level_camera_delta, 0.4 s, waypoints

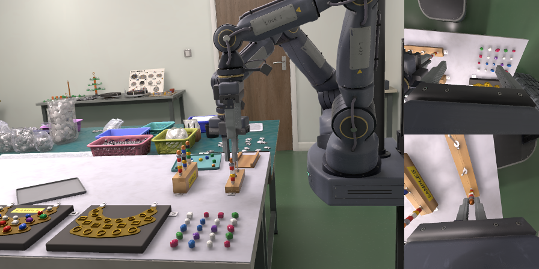R 60 338 1237, 0 100 0, 92 0 -39, 13. L 65 218 1069, 0 100 0, -20 0 -98, 110. Base. Camera 1297, -2 21 98, 100 8 0

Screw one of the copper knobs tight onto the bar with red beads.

R500502500500606499495 L500500501500500500500 B500500500
